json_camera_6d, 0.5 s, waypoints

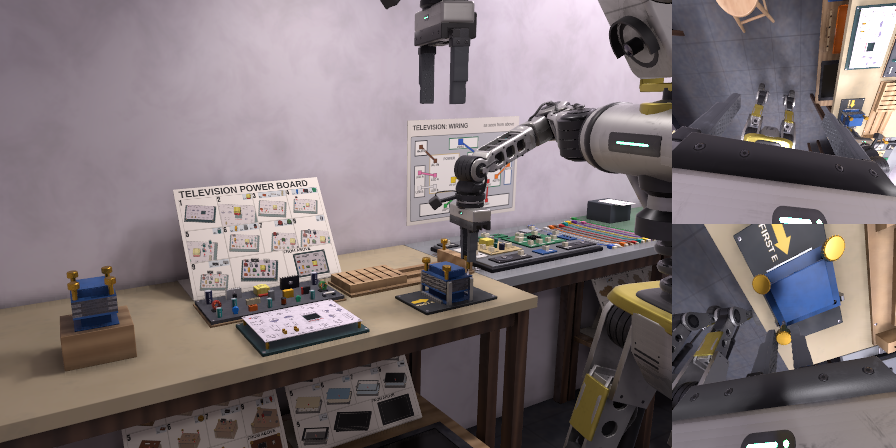R 318 76 1349, 2 98 22, -29 -20 93, 19. L 152 -186 813, 2 98 22, -19 -21 96, 110. Base. Camera 489, -2 -98 -22
{"right": {"position": [0.318, 0.076, 1.349], "rotation": [-0.956, 0.083, -0.281, -0.292, -0.201, 0.935], "gripper": 0.019}, "left": {"position": [0.152, -0.186, 0.813], "rotation": [-0.982, 0.059, -0.178, -0.187, -0.209, 0.960], "gripper": 0.110}, "base": [0.000, 0.000, 0.000]}

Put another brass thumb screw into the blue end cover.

{"right": {"position": [0.318, 0.088, 1.351], "rotation": [-0.956, 0.082, -0.282, -0.293, -0.202, 0.935], "gripper": 0.010}, "left": {"position": [0.152, -0.186, 0.812], "rotation": [-0.982, 0.060, -0.178, -0.187, -0.209, 0.960], "gripper": 0.110}, "base": [0.000, 0.000, 0.000]}
